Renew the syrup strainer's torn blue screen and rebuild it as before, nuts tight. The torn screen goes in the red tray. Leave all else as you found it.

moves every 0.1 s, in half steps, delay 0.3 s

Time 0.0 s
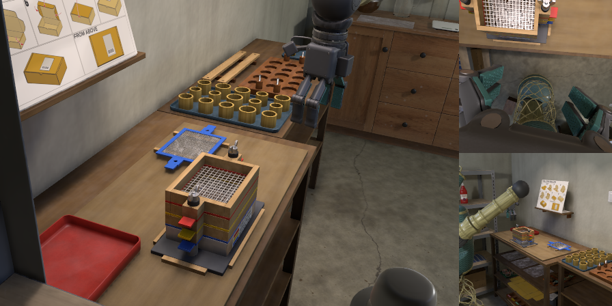C529 R549600471500600500555500584112e627525561

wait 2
R497500501501502503500
R492500502
R486500503501504506500
R479500502502506511500e500500500
R474498502503508514500
R471498504501510516500
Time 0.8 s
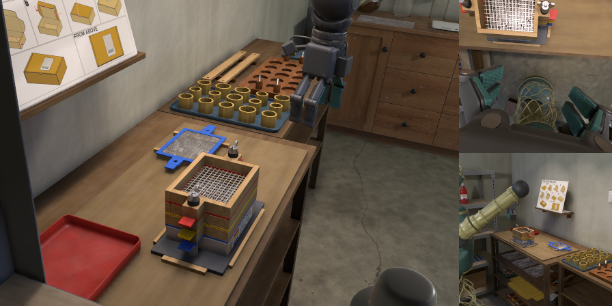C529 R548600471498600500556501583112e627525561

R465496505502510518500e501498498
R459494503501512523500
R453492504502514526500e501496498
R451488505501514527500e501496498
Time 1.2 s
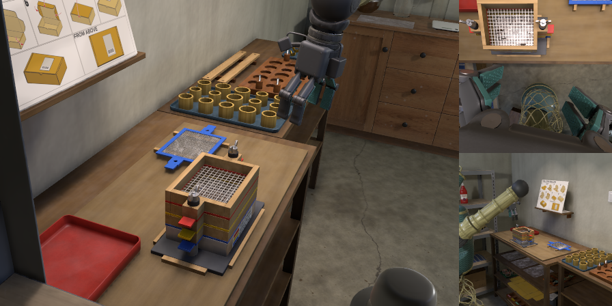C529 R542600472488599502561506579112e628524560

R447484503498512530500e504496498
R444480503497512532500e504494498
R443474502496512534500e502492497
R441470498495512535500e503492495
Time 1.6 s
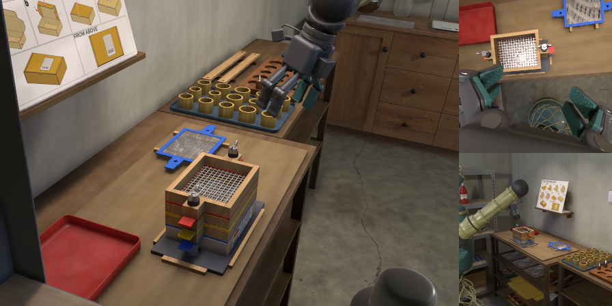C529 R531597473470595505566518573112e627523559

R441466494493510539500e505492493
R441460491492508540500e503492495
R444454486490506539500e502492494
R445450481487502540500e503492495
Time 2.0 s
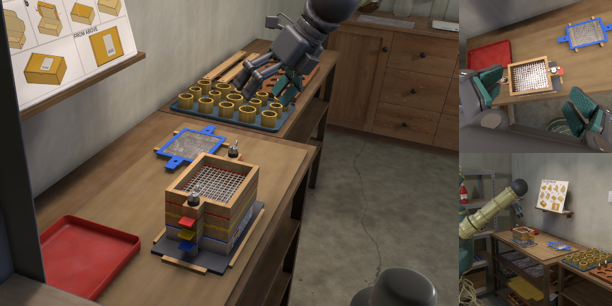C529 R518592474447585506566537565112e628522558

R450448478486498539500e503492495
R456446472484496537500e505490493
R461444466482492536500e505492493
R467444460482488536500e503492495
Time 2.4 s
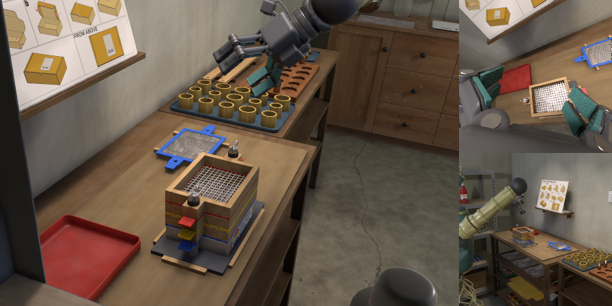C529 R506581471425566502554560559112e628521557

R475444459482486534500e502492497
R483448457481482528500e504494498
R487454455482478526500e504496498
R494460452482476522500e504496498
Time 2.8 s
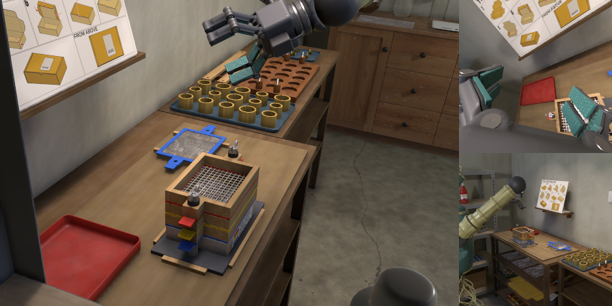C529 R497569463411544490532579553112e629518555

R502468451484474516500e504496498
R510478454488472511500e503496499
R515486457490472508500e503496499
R518496459493470503500e503496499
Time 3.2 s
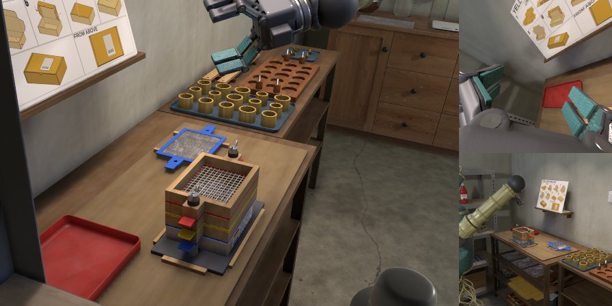C529 R495560453408525470510589545112e630516554

R522506462497470498500e504496498
R525516467500474493500e504496498
R528524473502476489500e504496498
R528530480506478487500e504494498
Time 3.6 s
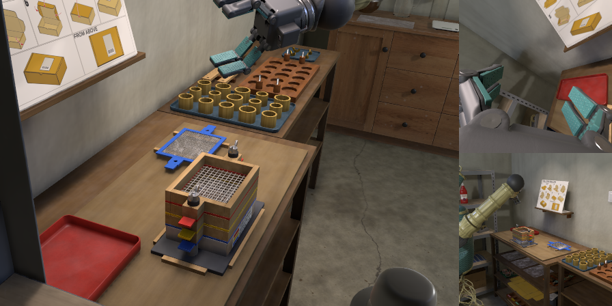C529 R498558444416519450497592540112e631515553

R525536488509480484500e504494498
R525542495511482484500
R522546503514486483500
R519548511515490481500e503494495
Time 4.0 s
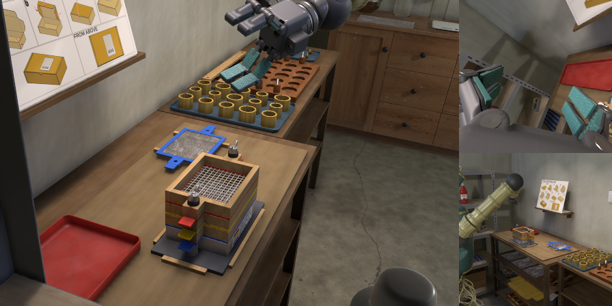C529 R504563438427527437497591542112e632514552

R517546517518494481500e502496497
R515546525520498482500e505494496
R511544530520502485500e503492495
R509544533520504485500e503494495
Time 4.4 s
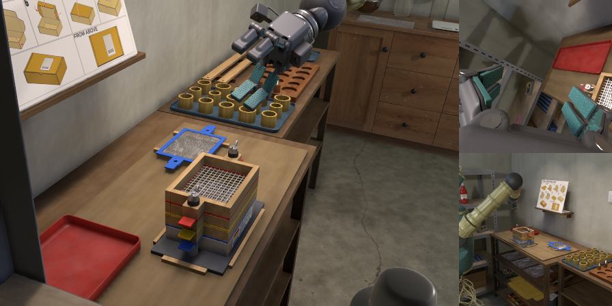C529 R509574440438543434505586551112e632512552

R507540536520506485500e503494495
R504536539519508486500e503494495
R502530540520508489500e502492494
R500528539518508491500e502494494
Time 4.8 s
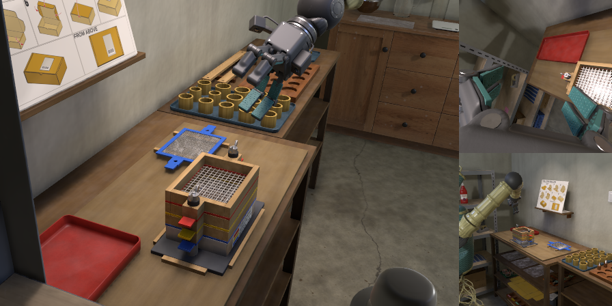C529 R512584447444559443516576563112e633511551

R498526538517510493500e502494494
R497522539516512494500e502496494
R497516537513510495500e503494495
R497512532512510496500e503494495
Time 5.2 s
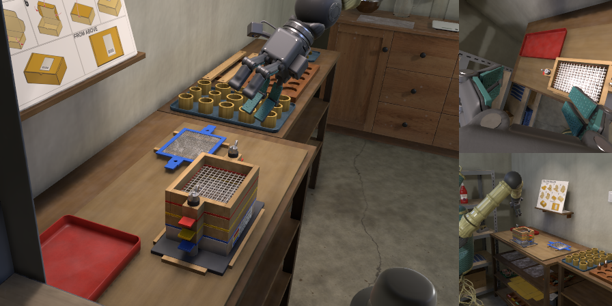C529 R512590455445571455526565571112e634510550

R498510528511510498500e501496496
R497508522508508498500e501496496
R496506519508506498500e501496496
R499504516506504499500e501498496
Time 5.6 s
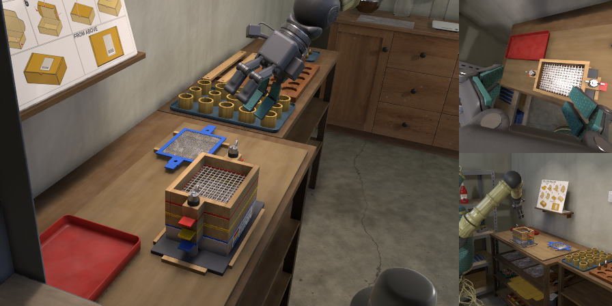C529 R511594463445576467534557575112e634510550

R499502512506504499500e501498498
R499500504503502499500e499498497
Re499498497
hold
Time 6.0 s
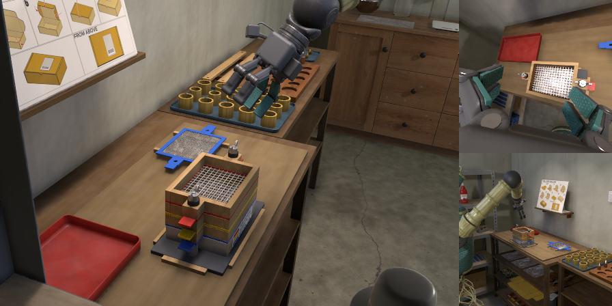C529 R511595468444579473537553576112e634509550

R500500500
hold
B501500502
B508500512
B520501530
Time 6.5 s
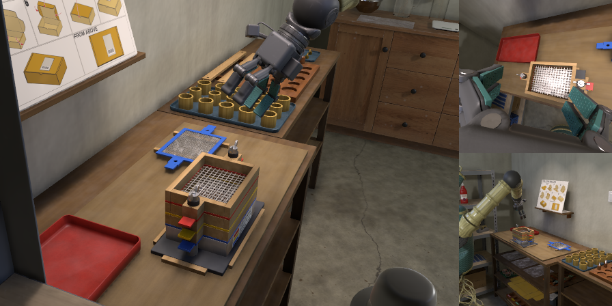C529 R511595468444579474538552576112e634509549

R494506498 B530501546
B535502552
B534502553
R502496497 B528501543
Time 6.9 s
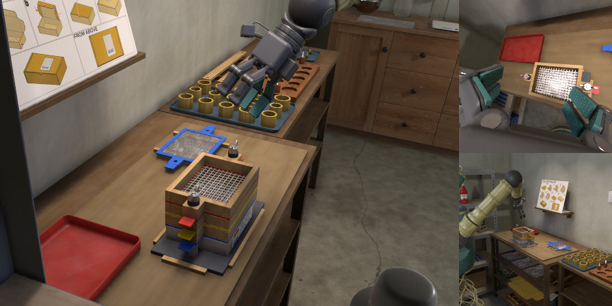C529 R507594462445578471534552578112e625509549

B517500524
R506494502
R507496505
hold
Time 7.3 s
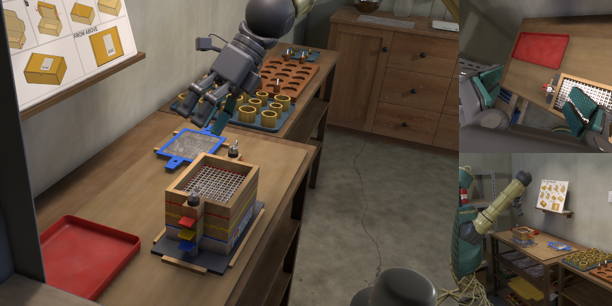C529 R490596441451579464523552582112e596509545

R497502501
hold
hold
hold
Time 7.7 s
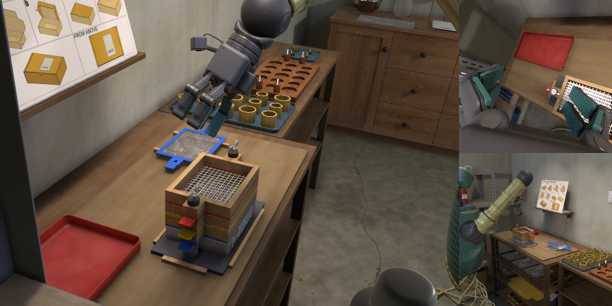C529 R489595439451579463521552583112e593509544

hold
hold
R502536501518500478460
R502574504536500455460e429544451
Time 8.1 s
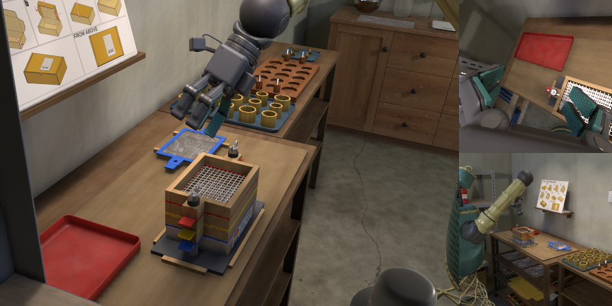C529 R489595439451579463521552583112e593509544

R499596502544500443460e411556422
R503596499545500441460e410558402
R507570500535500453478e433548415
R506542502523500470500e457534439
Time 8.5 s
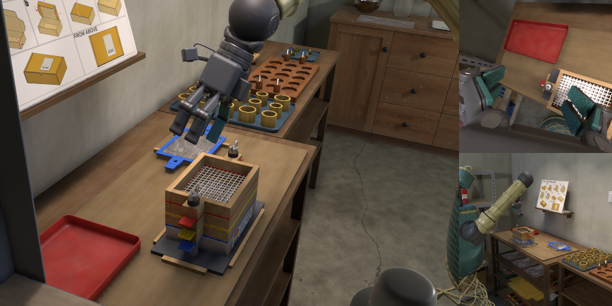C529 R489603440465590474528537588101e586514540

R503520502512500486500e478516468
R500506500505500496500e492506487
hold
hold
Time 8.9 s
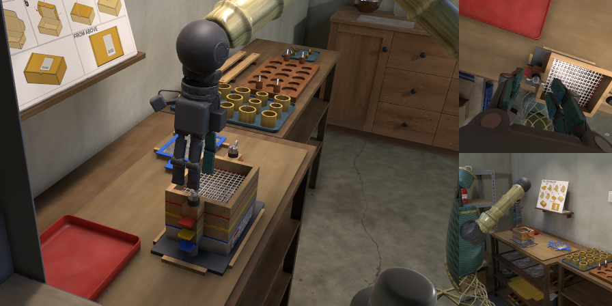C529 R490619440498600498535503594054e571524523

hold
hold
R500524500
R500546500
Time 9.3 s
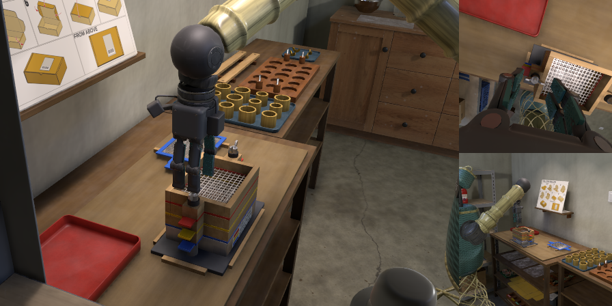C529 R490620440500600500535500594054e570525522

R498548499
R501534498
R503516499
R500504500500498500500
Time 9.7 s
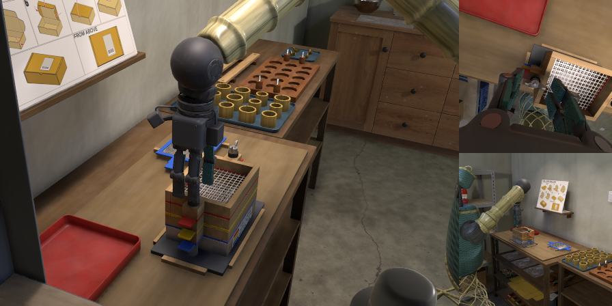C529 R490626440500600500535500594054e569526521

Re497506505
hold
hold
R503498499500500500460
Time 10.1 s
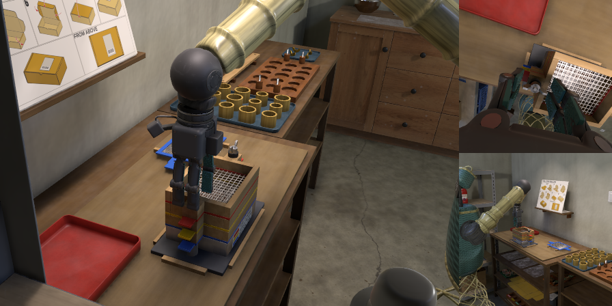C529 R490629440500600500534500594054e567528520

R501500498500500500460
R500500500500500500460
R500500500500500500462
R500500500
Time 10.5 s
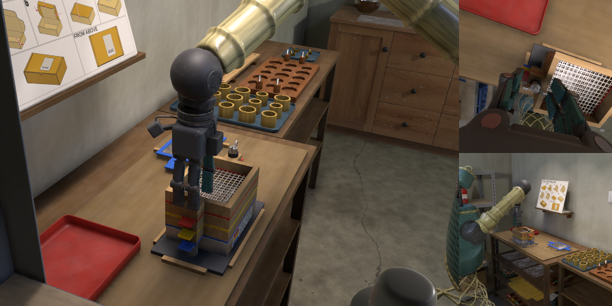C529 R490629440500600500534500594048e567528521

hold
hold
hold
R500500500500454500500e492520519
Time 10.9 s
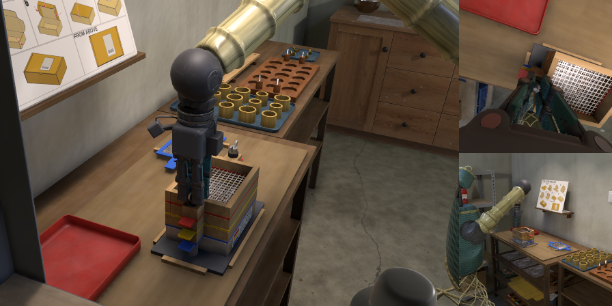C529 R490629440500600500534500594013e567528521

R500500500500408500500
R500500500498392499500e481548538
R500500500498390499500e478552538
R500500500498388499500e481550535
R498500499498396499500
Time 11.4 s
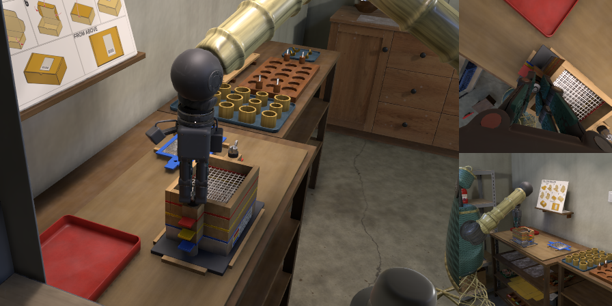C529 R490629440500600500491500600013e566532524

R497500501500438500500e491528516
R497500501500478500500
hold
hold
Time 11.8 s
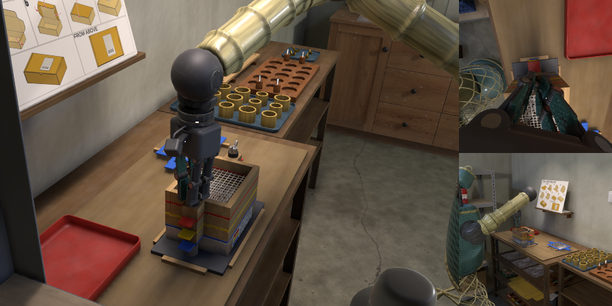C529 R490629440500600500424500565013e562541531

R500500500500500500500
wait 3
R500500500500500500540
R500500500500500500540
R500500500500500500540
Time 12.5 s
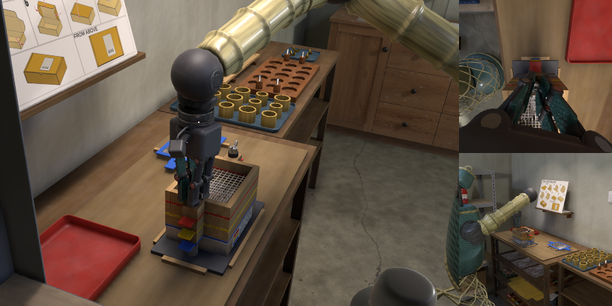C529 R490629440500600500421500562013e562543532

R500500500500500500525
hold
hold
R500498500500502500500
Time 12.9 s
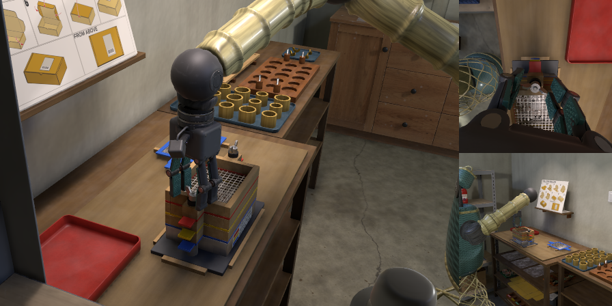C529 R490629440500600500421500561054e562543532

R501474503500504500500
R503446509500508500500
R514444536500526500500e530466530
R527460570500548500500e542462556
R536482603500570500500e558454574
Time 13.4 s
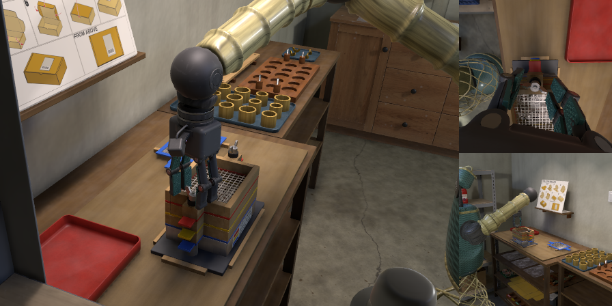C529 R490627440500600500422500563054e562542532

R544494620500584500500e570450582
R549500626500590500500e577452582
R550502629501590498500e581454576
R543506610499576497500e568466559
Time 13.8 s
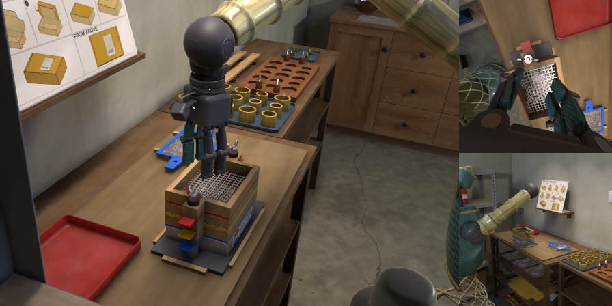C529 R495619454500600500448500585054e572533543

R533514586501562498500e554476545
R520526555501540498500
R511536530501522498500
R504538512
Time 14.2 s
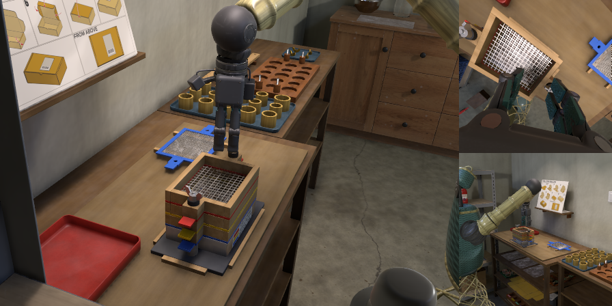C529 R506619481500600499510501599054e589523559

R501534503502502501500
R501522498
R501508498500500500500
hold
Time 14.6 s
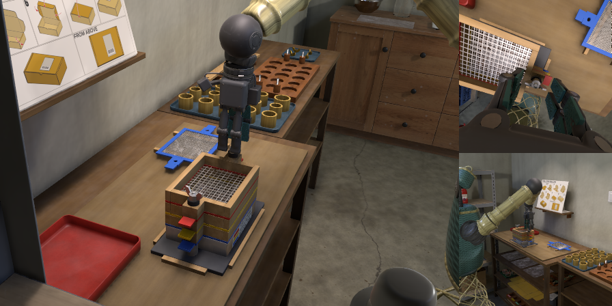C529 R509626489500600500530500595054e592523563

hold
R500500500501500498460
R500500500501500498460
R500500500500500500460
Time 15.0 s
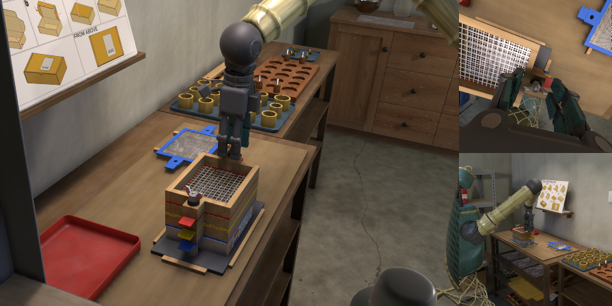C529 R509629489500600500531500595054e591523562

R500500500500500500469
hold
hold
hold
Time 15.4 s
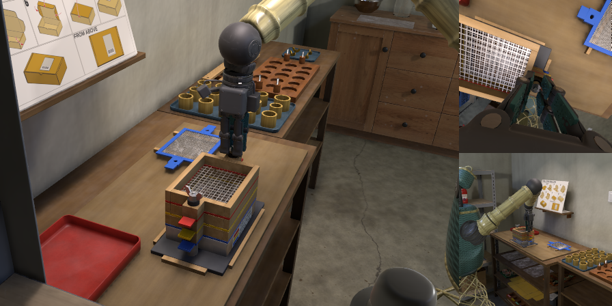C529 R509629489500600500531500595014e591523562

hold
R501500498500452500500e496526524
R501500498500406500500
R501500498498392499500e490550539
R501500498498390499500
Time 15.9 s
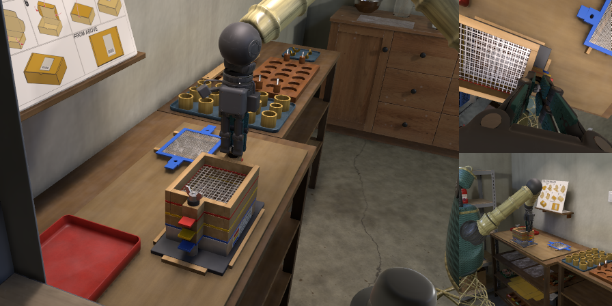C529 R509629489500600500531500595013e591523562

R500500500498390499500e491550535
R498500499498398499500
R498500499498436499500e495530521
R498500499499476502500
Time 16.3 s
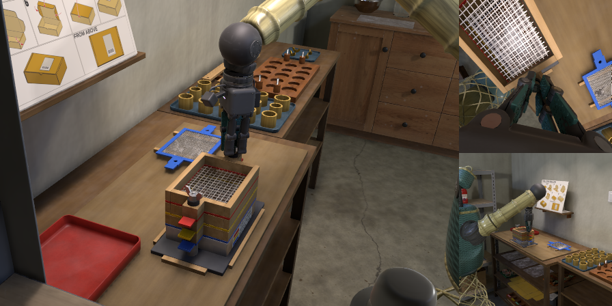C529 R509629489500600501457500590013e589533569

hold
hold
R500500500500502500540
R500500500500502500540
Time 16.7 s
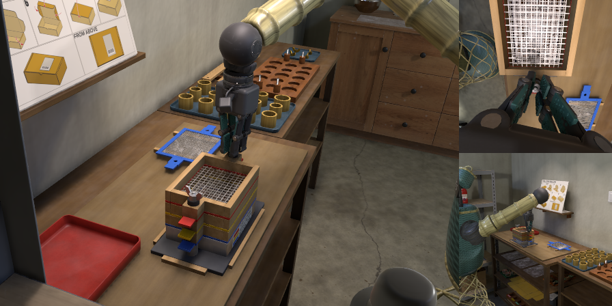C529 R509629489500600500419500559013e588539574

R500500500500500500540
R500498500500500500530
hold
hold
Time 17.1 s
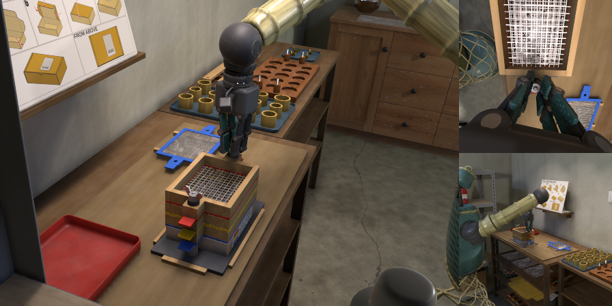C529 R509629489500600500419500559025e588539574

R499490497498504503500
R498466496497510508500
R495456494493524517500e531474512
R492466487487546530500e541470518
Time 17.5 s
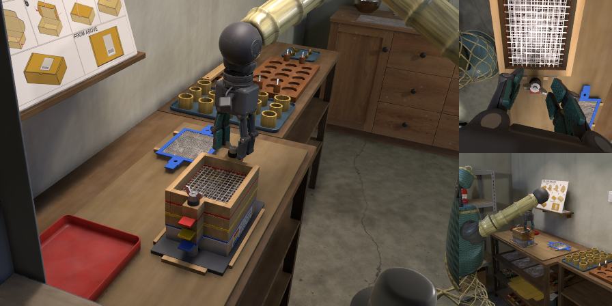C529 R509629489500600500419500559055e588539574

R489482485483560539500e545460512
R487486486483560539500e542452500
R490488486482552536500e533454491
R490490486483550535500e525454481
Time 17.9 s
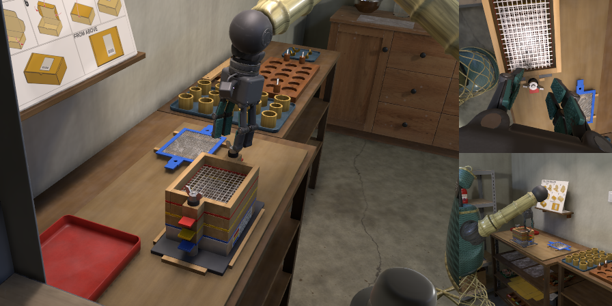C529 R507622488486599496433494574055e594534576

R491492489487548533500e516456470
R491492489487548533500e504472473
R492490487486548531500e491490482
R494496491487538525500e486498485
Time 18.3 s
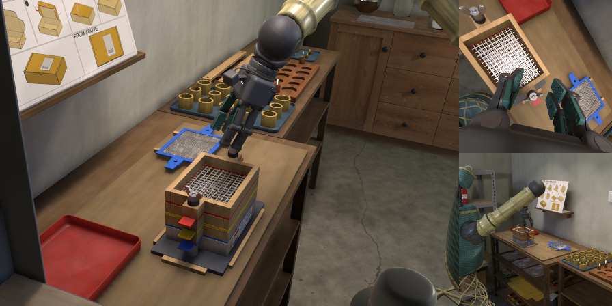C529 R505620485457590496472491596055e601524574

R496506495493524517500
R498510496497510508500
hold
hold
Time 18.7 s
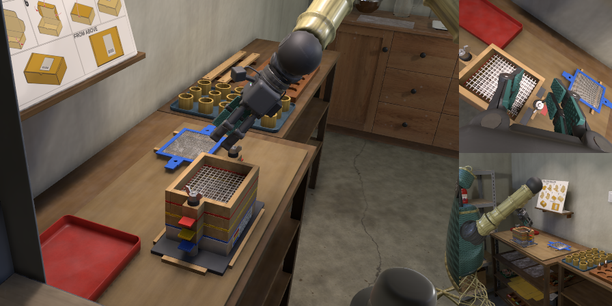C529 R503618483439579505507499600055e600520569

hold
R500502500500502500460
R501508503500502500460
R501514503500500500460
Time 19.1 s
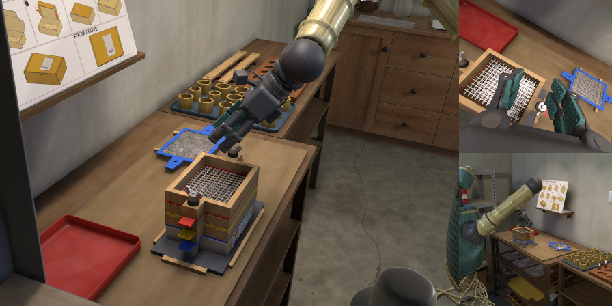C529 R503619483436577507511500599055e599520568

R501518503500500500471
R503520499
R522514496
R538504497
